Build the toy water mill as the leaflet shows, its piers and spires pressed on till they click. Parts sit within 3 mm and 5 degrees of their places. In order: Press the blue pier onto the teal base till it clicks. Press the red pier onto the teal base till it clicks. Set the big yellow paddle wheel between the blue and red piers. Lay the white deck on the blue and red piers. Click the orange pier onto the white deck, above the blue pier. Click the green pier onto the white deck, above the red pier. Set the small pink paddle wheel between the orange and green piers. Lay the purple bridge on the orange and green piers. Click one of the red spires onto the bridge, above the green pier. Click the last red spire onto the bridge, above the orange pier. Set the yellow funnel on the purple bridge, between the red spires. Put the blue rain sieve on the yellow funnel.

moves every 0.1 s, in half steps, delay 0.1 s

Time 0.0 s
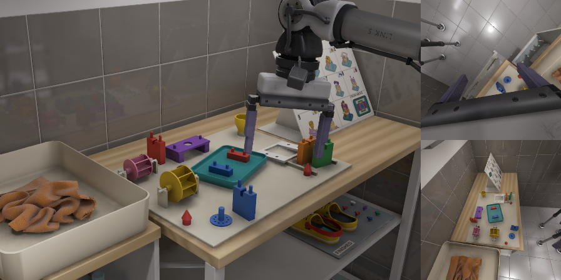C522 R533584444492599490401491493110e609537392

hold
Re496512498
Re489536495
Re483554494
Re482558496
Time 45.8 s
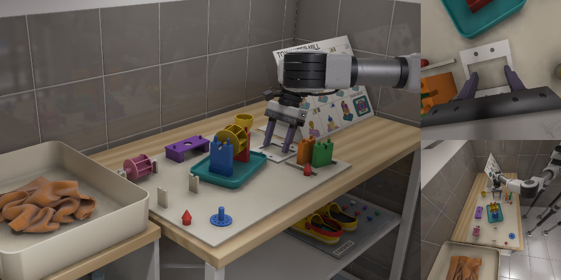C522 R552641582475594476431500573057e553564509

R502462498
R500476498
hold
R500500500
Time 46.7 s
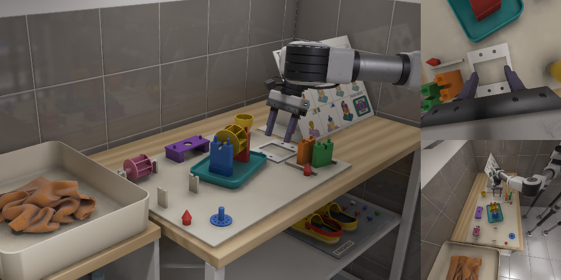C522 R553633582475594476431500572057e554560507

R504492504500500500540
R502500500500500500540
R500500500500500500536
hold
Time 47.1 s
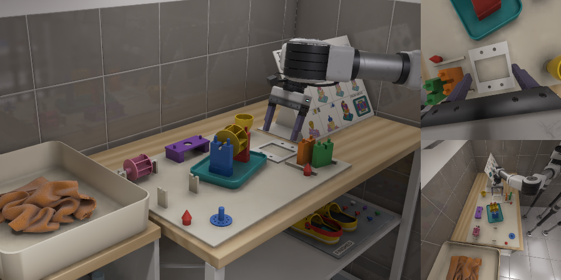C522 R554631582475594476431500572103e554558508

hold
hold
R498520496
R495536494
R493540495495500494500
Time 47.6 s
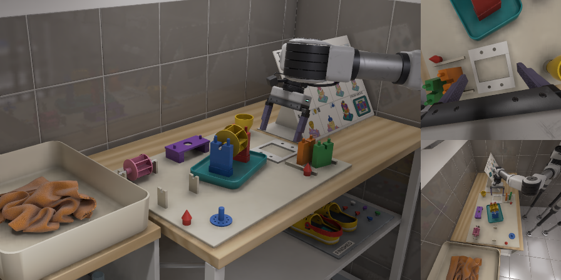C522 R554634582475594476431500572110e553560508

R490530499493500491500
R492524499491500491500
R498524498
R502518498498500498500
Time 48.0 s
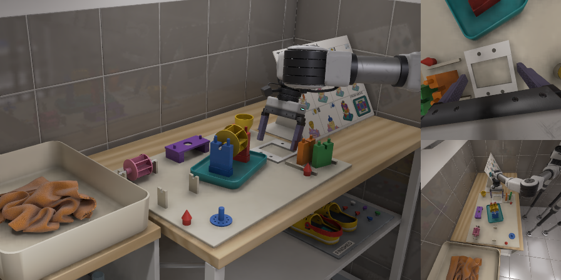C522 R552640581479593471431507572110e553563511

R504510498
R504504498
R504504498502500502500
R502504498504500504500
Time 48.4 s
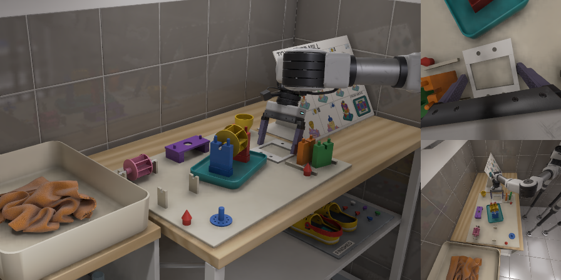C522 R553642581479593471431507572110e553564510

R502506498507500505500
R502506498507500507500
R500504500505500506500
R500502500
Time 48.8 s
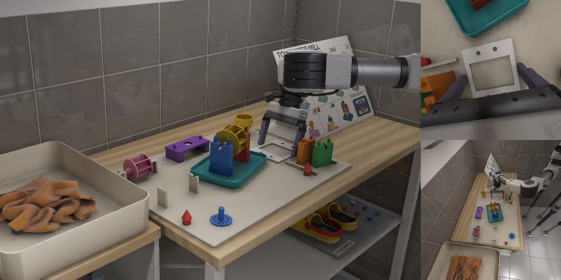C522 R553643581475594476431500572110e553564508

hold
hold
R500502500500500500493
hold
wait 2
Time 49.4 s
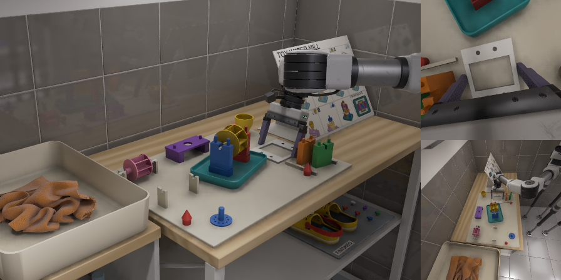C522 R553643581475594476431500572108e553564508

hold
R500500498500500500493
R500500498500500500504
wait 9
R498474500
R496444496500498500500
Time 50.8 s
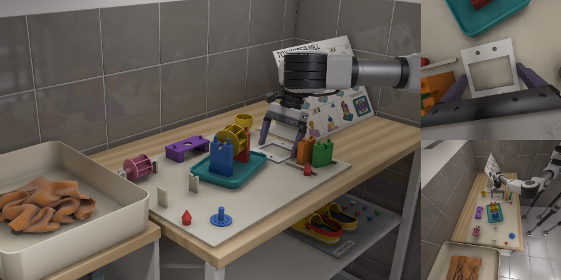C522 R553641581475594476431500572107e553563508

R485414485500494500500e505458473
R475400474500490500500e509454465
R464394465500488500500e512446463
R458398460500488500500e520416462
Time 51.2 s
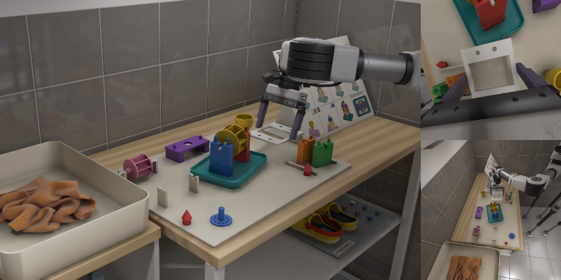C522 R549622576476594475426499568107e555554501

R447412453498486500500e524418457
R436426444500484500500
R423454435500482500500
R415478430500482500500
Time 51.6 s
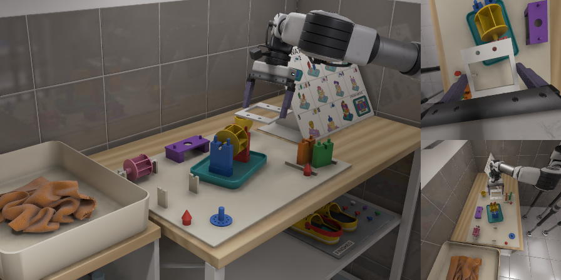C522 R538608568479594473421500561107e558543495

R417490436498482500500
R431494449500484500500
R455506470500490502500
R479520488
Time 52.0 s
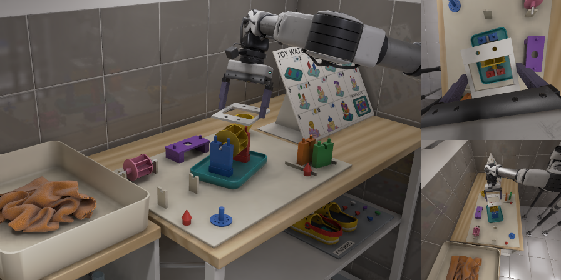C522 R522607556482594470414500551107e561542487

R494518499
R500508500
hold
hold
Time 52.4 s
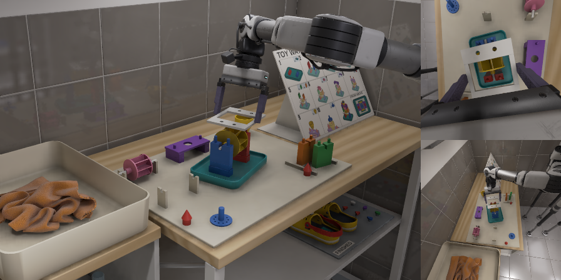C522 R521609555482594470414499551107e560543487

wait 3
R490504481
R480508464500498500500
R478512462
R486512475
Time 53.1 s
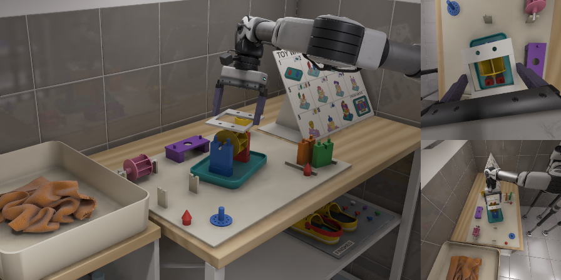C522 R519610551482594470413499550107e561544484

R493516491
R498518496
R500518500
R500512500
